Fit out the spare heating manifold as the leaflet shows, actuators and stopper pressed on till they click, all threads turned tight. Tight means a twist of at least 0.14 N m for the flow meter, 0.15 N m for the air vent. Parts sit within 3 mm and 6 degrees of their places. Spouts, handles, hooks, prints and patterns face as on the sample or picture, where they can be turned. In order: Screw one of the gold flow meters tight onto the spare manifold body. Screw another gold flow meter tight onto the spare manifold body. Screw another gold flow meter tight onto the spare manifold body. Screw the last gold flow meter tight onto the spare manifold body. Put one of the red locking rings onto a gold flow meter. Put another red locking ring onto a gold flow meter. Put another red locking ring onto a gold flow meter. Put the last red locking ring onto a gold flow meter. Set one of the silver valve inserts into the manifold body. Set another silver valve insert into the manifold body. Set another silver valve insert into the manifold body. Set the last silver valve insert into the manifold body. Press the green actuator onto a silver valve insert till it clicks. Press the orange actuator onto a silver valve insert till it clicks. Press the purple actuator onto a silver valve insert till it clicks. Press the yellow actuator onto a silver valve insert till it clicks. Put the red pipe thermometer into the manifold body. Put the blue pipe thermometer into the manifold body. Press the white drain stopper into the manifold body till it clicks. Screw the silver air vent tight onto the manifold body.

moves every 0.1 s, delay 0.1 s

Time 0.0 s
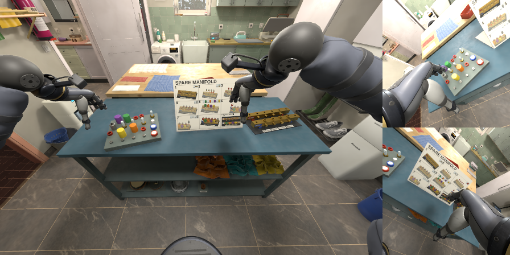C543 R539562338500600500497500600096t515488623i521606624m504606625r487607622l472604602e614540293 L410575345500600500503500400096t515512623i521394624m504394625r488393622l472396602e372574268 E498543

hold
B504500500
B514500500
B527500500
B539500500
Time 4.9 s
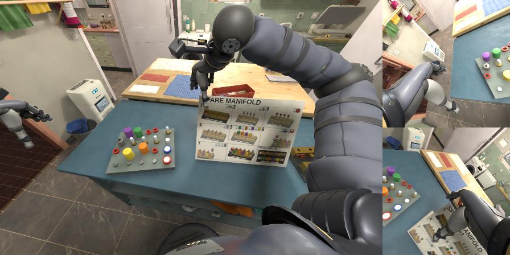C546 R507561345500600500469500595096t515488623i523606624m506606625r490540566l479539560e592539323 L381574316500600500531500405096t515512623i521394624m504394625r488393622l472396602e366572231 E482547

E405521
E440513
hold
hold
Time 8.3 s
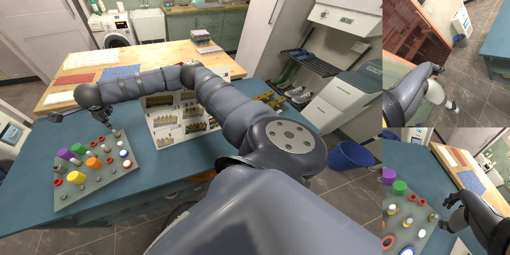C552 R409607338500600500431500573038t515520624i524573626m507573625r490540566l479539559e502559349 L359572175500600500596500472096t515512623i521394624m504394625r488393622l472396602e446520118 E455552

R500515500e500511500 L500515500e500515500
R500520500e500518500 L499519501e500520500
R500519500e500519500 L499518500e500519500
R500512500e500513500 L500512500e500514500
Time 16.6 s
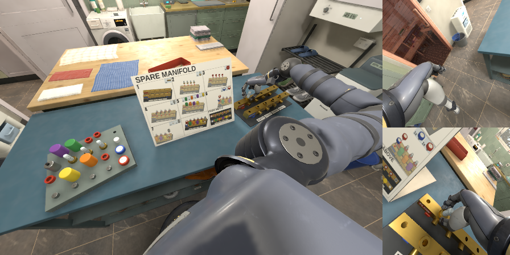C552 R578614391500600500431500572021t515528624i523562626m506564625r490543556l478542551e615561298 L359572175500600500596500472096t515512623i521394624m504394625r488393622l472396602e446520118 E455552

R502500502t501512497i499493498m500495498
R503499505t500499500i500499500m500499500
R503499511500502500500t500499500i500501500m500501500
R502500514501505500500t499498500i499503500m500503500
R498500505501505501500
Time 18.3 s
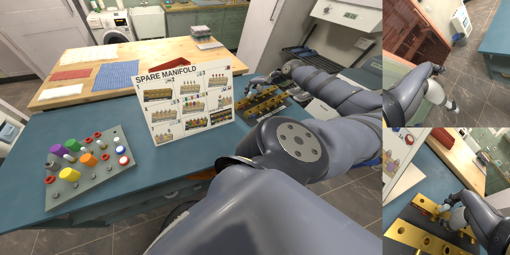C552 R583614391500600500449500586028t515526625i524571626m506567625r490542559l479540554e616558295 L359572175500600500596500472096t515512623i521394624m504394625r488393622l472396602e446520118 E455552

R487500494500505500500i500500499r500500502l500500502
R484500493500505500500t502502499i500501500m500501500r500500502
R482500496500505500500t504504499
R489500491500505500500t505506499r500499501l500500501 L500500499500499500500
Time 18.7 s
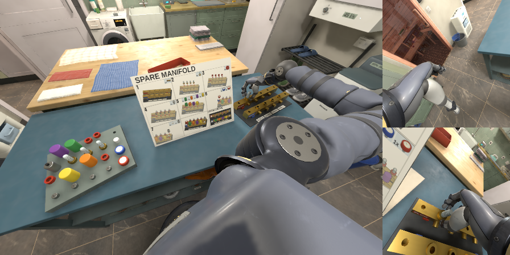C552 R577614392500600500457500590030t512522625i523567625m506567625r490542562l478540556e615558296 L358572175500600500596500472096t515512623i521394624m504394625r488393622l472396602e445520119 E455552

R500500485500505500500t504507499r500499501 L500500500
R511500491500505500500t501503500r500499501l501500501 L500500500
R517500501500505500500t499500500r500500502 L500500500
R521501505500506500500
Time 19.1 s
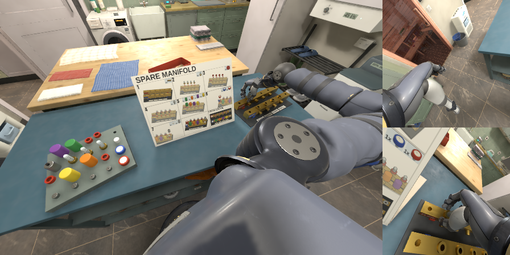C552 R576614388500600500463500593026t516528624i523567626m507569626r490541563l478540557e617556292 L359572174500600500596500473096t515512623i521394624m504394625r488393622l472396602e446520118 E455552

R521502505500506500500t499499500m499493498r500500501l500500501
R511502510500505500500i500497499m499494498
R499501515499505500500i499494499m500499500
R489500508499505500500e497500512
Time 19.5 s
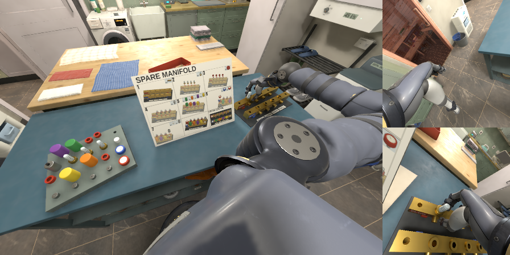C552 R583614390500600501471499596027t515527624i524571626m506566625r490541564l479540558e617556293 L359572175500600500596500473096t515512623i521394624m504394625r488393622l472396602e446520118 E455552

R486500497500506499500i500499500r500500501e500502500
R483500496501505500500i500501500m500501500e499500503
R481500500500505500500t504504500e498497508 L500500499
R486500494500505500500t505506500e500498500
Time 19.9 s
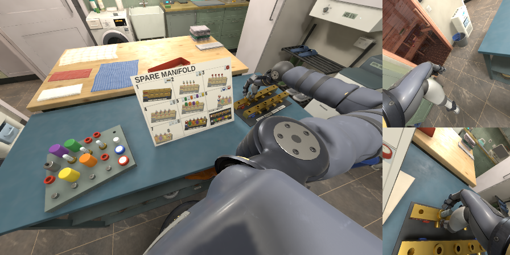C552 R579614392500600500479500598028t511523624i524566625m506566625r490540565l479540558e616556296 L358572175500600500596500473096t515512623i521394624m504394625r488393622l472396602e445520118 E455552

R495501485500505500500t504507499e503500488
R508501488500505500500t501503500l500499501e504501485 L500500500
R517501496500505500500t499500500 L500500499
R523501500500506500500t499499500
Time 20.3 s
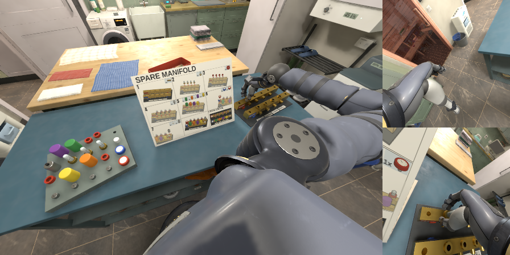C552 R575614388500600500487500599026t516528624i523567625m507571626r490541565l479539558e617555293 L359572175500600500596500473096t515512623i521394624m504394625r488393622l472396602e446520118 E455552

R522502499499505500500t499499500m499493499
R513502501499503500500m499494499
R504502504i499493499m500498500
R499501504i499493499m500501500
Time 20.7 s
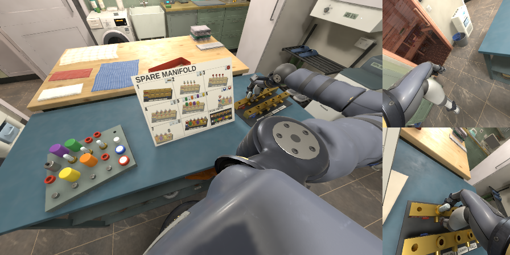C552 R583614389500600500493500600027t515527624i524572626m506566625r490541565l478539559e617555292 L358572175500600500596500473096t515512623i521394624m504394625r488393622l472396602e446520118 E455552

Ri499494499
Ri500495499
R500500500
hold
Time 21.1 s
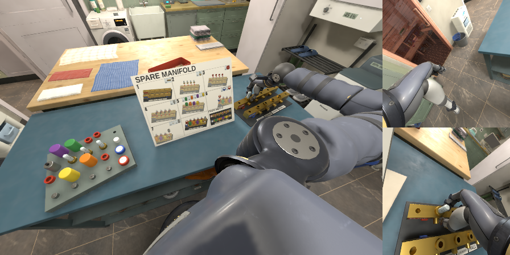C552 R582614390500600500493500600025t515527624i524567625m506567625r490541565l478539559e617555293 L358572175500600500596500473096t515512623i521394624m504394625r487393622l472396602e446520118 E455552

Ri499496499
R500500500
R500501506
R499501511
R493501505i500500501
